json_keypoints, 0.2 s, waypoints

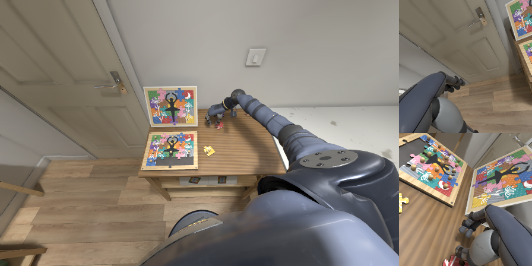R 565 -343 62, -1 1 -100, 56 83 1, 22, tips 14 28 124, 24 66 125, 7 65 126, -10 40 66, -22 39 59. L 351 355 386, 0 0 -100, -100 0 0, 96, tips 15 12 123, 21 -106 124, 4 -106 125, -13 -107 122, -28 -104 102. Base. Head -26 54. Camera 116 -32 697, 53 -26 -81, -44 -90 0
{"right": {"points": [566.3, -344.7, 181.7, 553.6, -360.8, 61.6, 577.1, -325.7, 61.8], "thumb": [14.4, 28.3, 124.5], "index": [24.0, 65.6, 125.2], "middle": [6.7, 65.4, 125.7], "ring": [-9.8, 40.3, 65.8], "little": [-21.7, 39.4, 59.3]}, "left": {"points": [350.6, 355.5, 505.6, 292.6, 355.5, 385.6, 408.6, 355.5, 385.6], "thumb": [15.0, 12.0, 123.1], "index": [21.1, -105.7, 124.2], "middle": [4.0, -106.2, 125.3], "ring": [-12.5, -106.9, 121.5], "little": [-28.1, -104.4, 102.2]}, "base": [0.0, 0.0, 0.000], "head": [-0.451, 0.943]}

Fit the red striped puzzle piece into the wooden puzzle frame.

{"right": {"points": [572.3, -385.5, 170.6, 558.4, -402.1, 50.6, 585.2, -368.8, 50.5], "thumb": [14.5, 28.2, 124.5], "index": [24.1, 65.7, 125.1], "middle": [6.6, 66.0, 125.6], "ring": [-9.8, 40.3, 65.9], "little": [-21.5, 39.5, 59.4]}, "left": {"points": [350.9, 355.7, 505.4, 292.9, 355.7, 385.4, 408.9, 355.7, 385.4]}, "base": [-0.1, -0.1, 0.000]}
